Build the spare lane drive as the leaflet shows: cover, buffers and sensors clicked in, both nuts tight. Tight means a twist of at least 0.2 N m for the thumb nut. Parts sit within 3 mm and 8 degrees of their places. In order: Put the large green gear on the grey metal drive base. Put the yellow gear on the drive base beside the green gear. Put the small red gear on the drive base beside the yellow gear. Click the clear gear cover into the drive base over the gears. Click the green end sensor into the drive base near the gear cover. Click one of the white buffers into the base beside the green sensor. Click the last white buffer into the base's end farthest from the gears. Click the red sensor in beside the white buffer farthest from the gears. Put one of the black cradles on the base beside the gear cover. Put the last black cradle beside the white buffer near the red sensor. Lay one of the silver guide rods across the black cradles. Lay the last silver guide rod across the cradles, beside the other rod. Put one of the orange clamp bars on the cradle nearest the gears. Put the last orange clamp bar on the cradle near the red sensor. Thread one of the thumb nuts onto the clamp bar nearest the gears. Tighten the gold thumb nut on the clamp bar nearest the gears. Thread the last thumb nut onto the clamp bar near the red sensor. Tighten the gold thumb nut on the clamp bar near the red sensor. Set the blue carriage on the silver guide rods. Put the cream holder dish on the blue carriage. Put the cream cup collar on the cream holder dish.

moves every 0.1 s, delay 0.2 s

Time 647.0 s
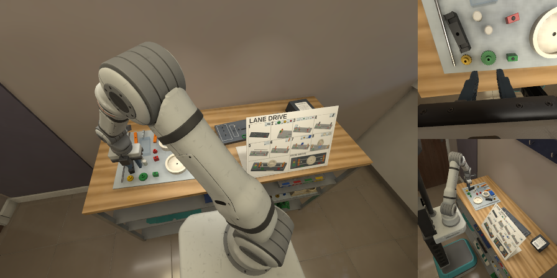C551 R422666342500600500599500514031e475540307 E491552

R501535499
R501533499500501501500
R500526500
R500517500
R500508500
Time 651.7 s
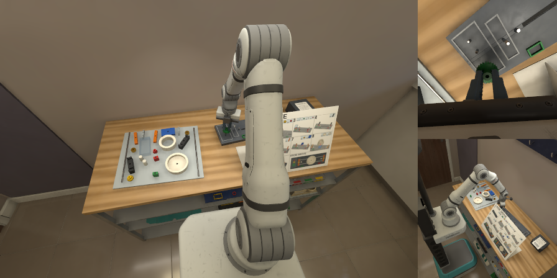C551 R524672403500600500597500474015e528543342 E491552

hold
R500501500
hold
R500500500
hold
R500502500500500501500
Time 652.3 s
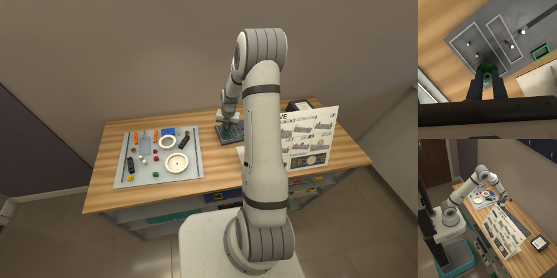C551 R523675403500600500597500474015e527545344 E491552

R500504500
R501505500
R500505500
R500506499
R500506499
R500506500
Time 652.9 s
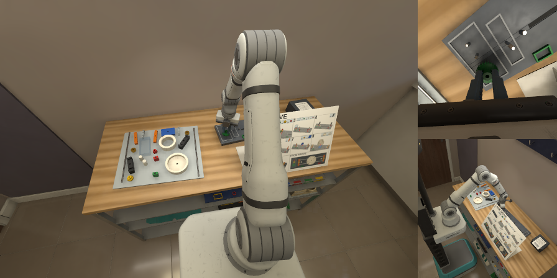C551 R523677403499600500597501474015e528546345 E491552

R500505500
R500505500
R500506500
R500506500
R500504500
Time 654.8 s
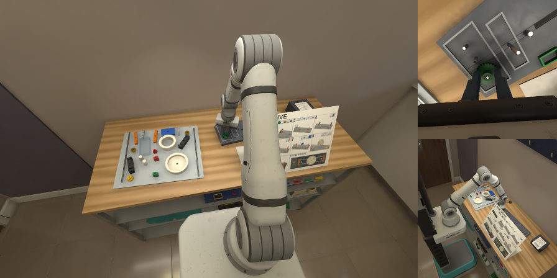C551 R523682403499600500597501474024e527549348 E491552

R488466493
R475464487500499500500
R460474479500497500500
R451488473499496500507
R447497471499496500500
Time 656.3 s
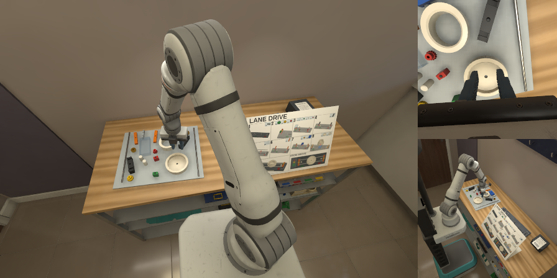C551 R458668367500600500600500498031e493536321 E491552

R446501471500494500500
R446502471500494500500
R446501471500495501500
R447502471500495501500
R450502473500496501500
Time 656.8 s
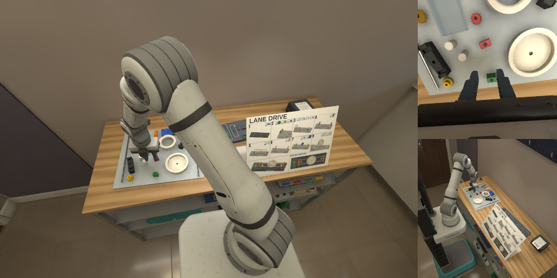C551 R429668351500600501600500508031e478540313 E491552

R457506476500497500500
R465510481
R477513488499499501500
R488514494
R496509497
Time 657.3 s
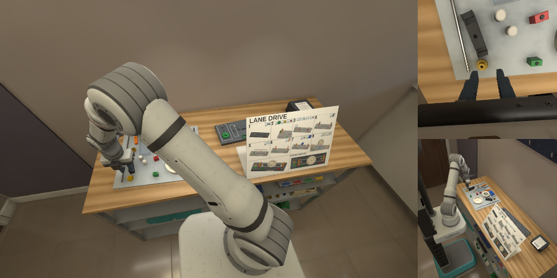C551 R409672340500600500599500513031e466548308 E491552

R498503499
hold
hold
hold
hold
R501507500
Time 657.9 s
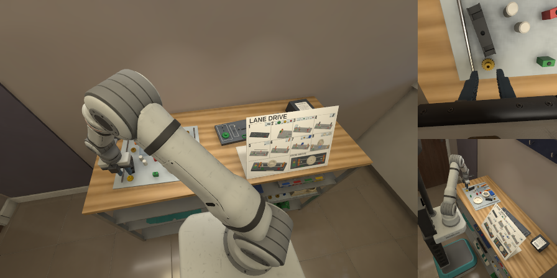C551 R407674340499600500599501513031e465550308 E491552

R501516500
R501521500
R500521500
R501516500
R501512499
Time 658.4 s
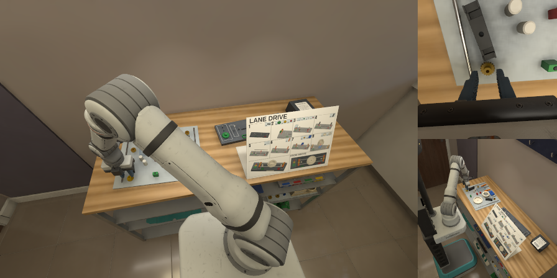C551 R408682340499600500599501513031e462554310 E491552

hold
hold
R500500500
R500500500500500500476
hold
hold
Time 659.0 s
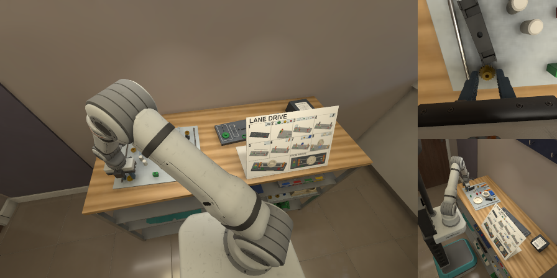C551 R408685339499600500599501513031e461556310 E491552

hold
hold
hold
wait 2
R500489500
R501476501
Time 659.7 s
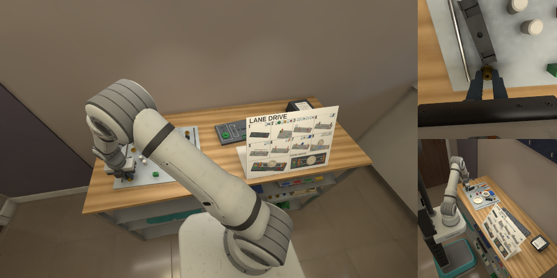C551 R408685339499600500599501513015e461556310 E491552

R506461504
R514455509500499499500
R527461517
R540473525500499500500
R548486530500499500500
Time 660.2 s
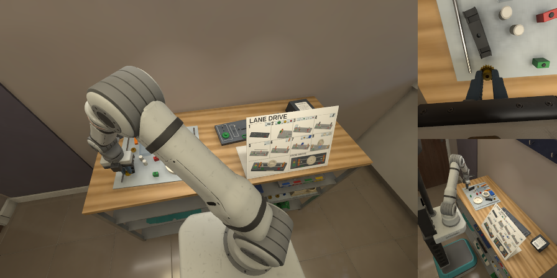C551 R412669342499600500599501514015e471544309 E491552

R550495531500498500500
R550500531500498499500
R551500532500498499500
R552499532
R551500532501498500500
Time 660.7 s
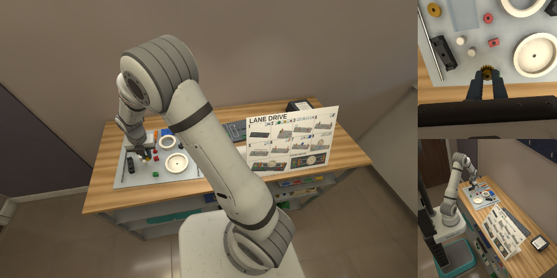C551 R437664358499600500599501517015e485537316 E491552

R551500531501498499500
R551500532500498499500
R551499532500498499500
R551500532500498500500
R551500532501498500500
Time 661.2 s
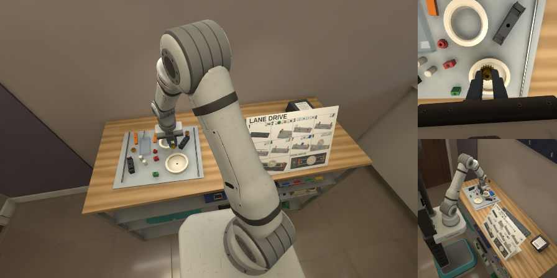C551 R464664375499600500598501520015e499536325 E491552

R551500532501498499500
R550500532500498499500
R550500531
R551500532500499500500
R551500531501498500500
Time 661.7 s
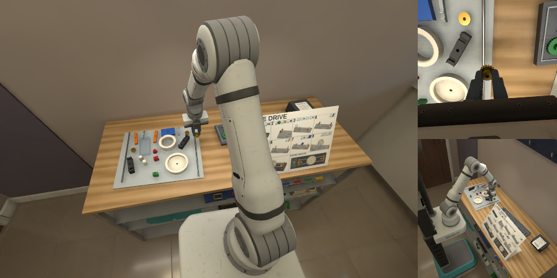C551 R490664392499600500597501524015e513537333 E491552

R550502531
R547506529500499499500
R538514524
R527520517
R514521509
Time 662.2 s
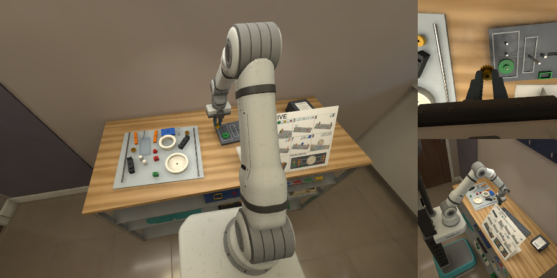C551 R516666408499600500597501526015e525544343 E491552

R506518503
R501510501
hold
hold
hold
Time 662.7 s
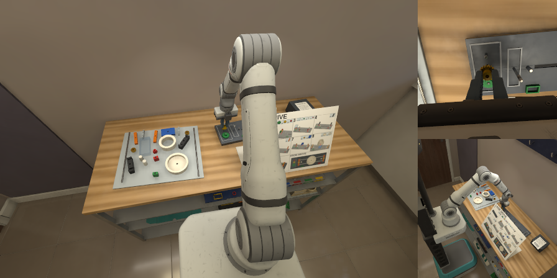C551 R521674411499600500597500526015e526548347 E491552

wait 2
R500502499
R500505499
R500506499
R500506500
R500505500
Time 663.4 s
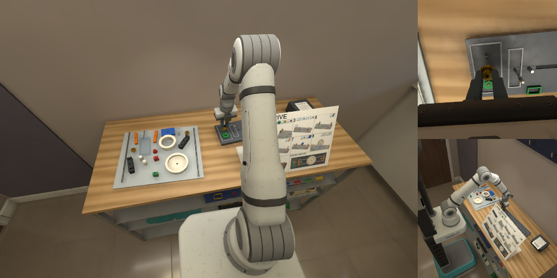C551 R521676411499600500597500526015e526549348 E491552

R500505500
R500506500
R500506500
R500506500
R500506500
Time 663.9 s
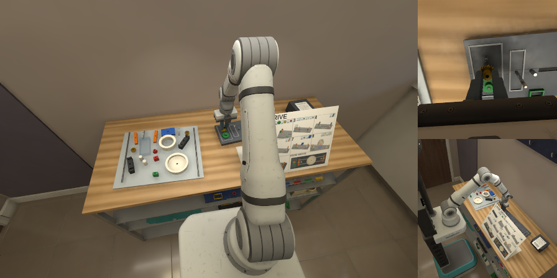C551 R521679411499600500597500526015e526551349 E491552

R500506500
R500505500
R500504499
hold
hold
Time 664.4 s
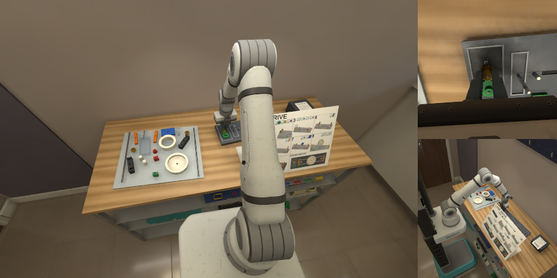C551 R521682411499600500597500526015e526553351 E491552

R500501500500500500510
R500501500500500500509
hold
hold
hold
hold
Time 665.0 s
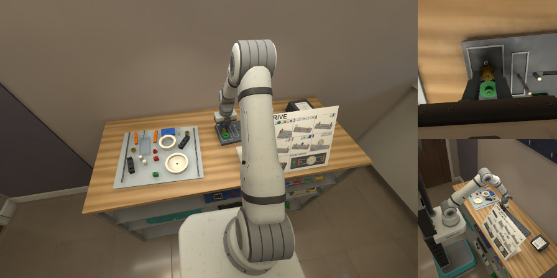C551 R521682411499600500597500526024e526553351 E491552

R500487500
R498474499
R486465494500497500500
R470465488500493500500
R454476484500487500500
R445489480500482500504
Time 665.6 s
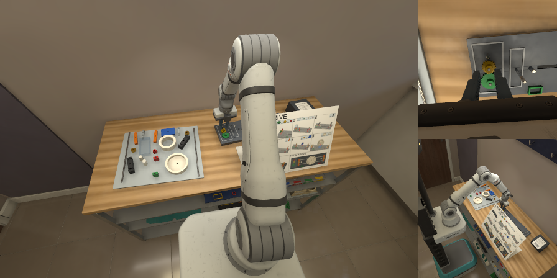C551 R517671410499600501596501529024e523545344 E491552

R442498479499478500500
R441501479500475500500
R441502478500473500500
R441501478500472500500
R441501478500472501500
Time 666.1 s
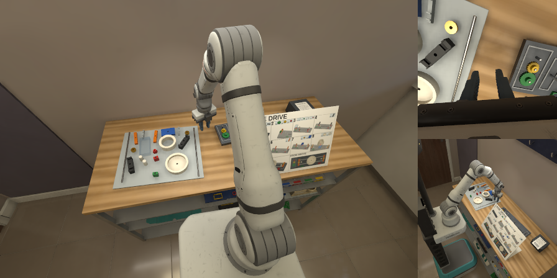C551 R488667399500600501579500562028e508542337 E491552

R441502479500472501500
R441502479500473500500
R440501479500475500500
R441502478500478501500
R444503479500481501500
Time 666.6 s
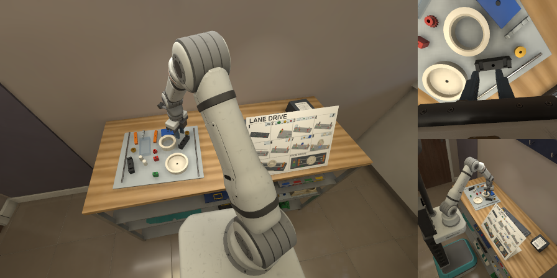C551 R457668388500600501539499592028e491545331 E491552

R452506482500486501500
R461510486500491500500
R474513491499495500500
R486514495
R495509498500500501500
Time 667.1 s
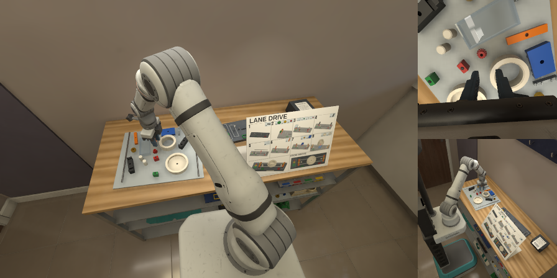C551 R432671378500600501513499599028e478551328 E491552

hold
hold
R500500500
R500502500
R500508500
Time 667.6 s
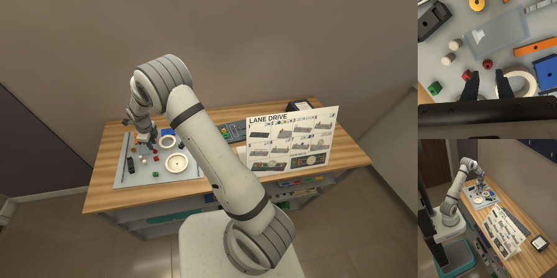C551 R430674377499600500513500599028e477552328 E491552

R500515500
R500520501
R500520501
R500516500
R500511500
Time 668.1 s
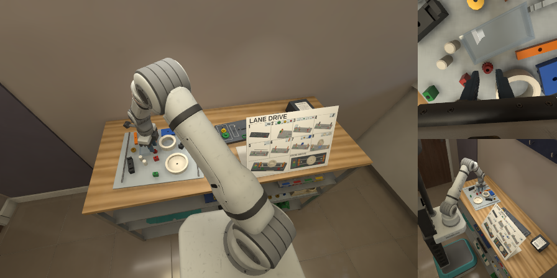C551 R430681378499600500513500599028e475557331 E491552

R500506499
hold
hold
R500499500500500500479
hold
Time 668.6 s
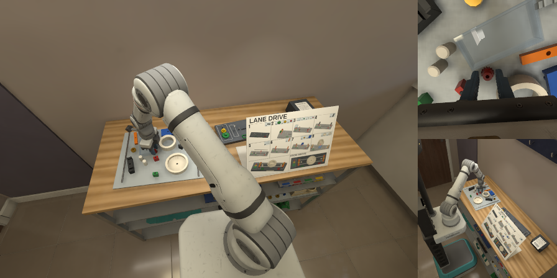C551 R430685377499600500513500599028e474559331 E491552

hold
R500500500
hold
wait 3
R500488500
R501475501500501500500
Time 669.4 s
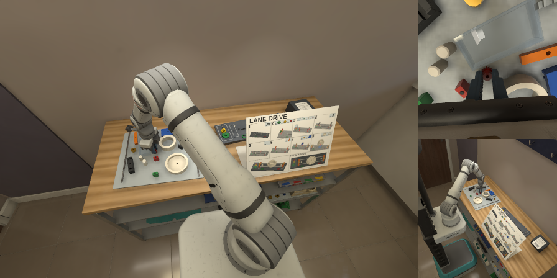C551 R430685378499600500513500599015e474559331 E491552

R507461503500505500500
R516455507500509500500
R531461513500514500500
R544474519500518499500
R552487523499521499500
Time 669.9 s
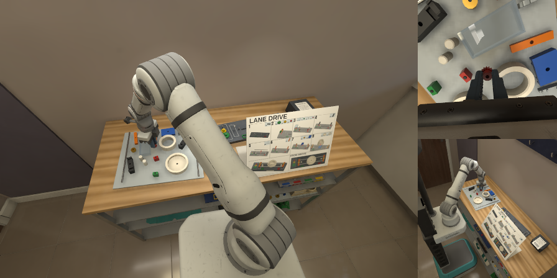C551 R434669380499600501522500598015e483547328 E491552

R555495524499522500500
R556499524500524500500
R556500524501525499500
R556500524500526499500
R556500524500526500500
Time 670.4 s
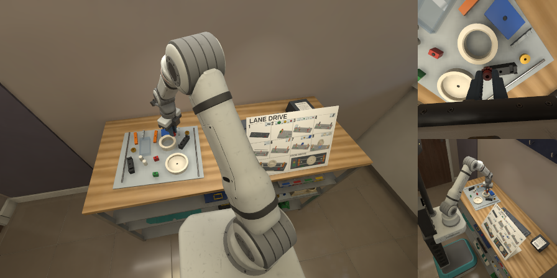C551 R462664392499600500558500581015e498543333 E491552

R556500524500525500500
R556500524500524499500
R556500524500522499500
R556500524500520500500
R555502524501517500500
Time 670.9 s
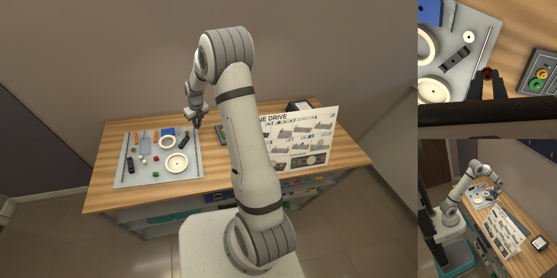C551 R491664405499600500588500547015e513543340 E491552

R551506522500513499500
R541513518500508499500
R530520513
R517522507
R507519503
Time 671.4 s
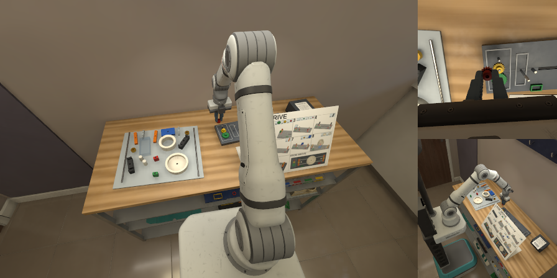C551 R516668416499600500597501525015e525549347 E491552

R501510501
R500503500
hold
hold
R500501500
R500503499
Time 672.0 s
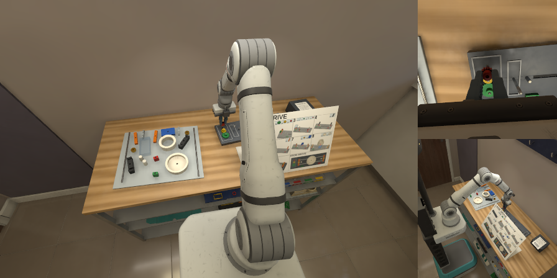C551 R520674417500600500597500525015e525552350 E491552

R500505499
R500506500500499500500
R500506500
R500506500
R500506499
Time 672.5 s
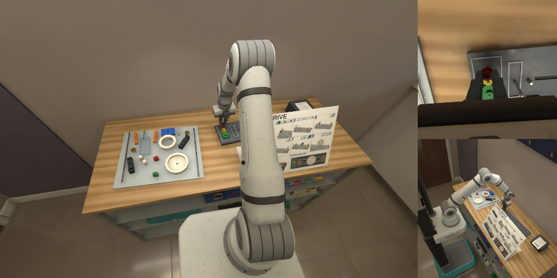C551 R520677417500600500597500526015e525553351 E491552

R500506499
R500505500
R500505500
R500506500
R500506500
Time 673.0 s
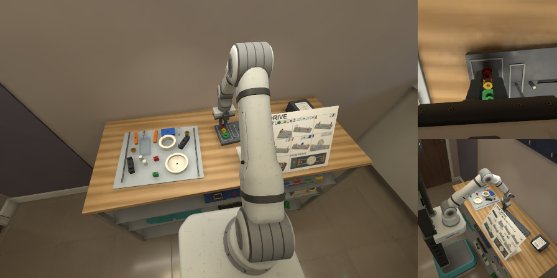C551 R520680417500600500597500526015e525555352 E491552

R500505500
hold
hold
R500501499500500500510
R500501499500500500509
hold
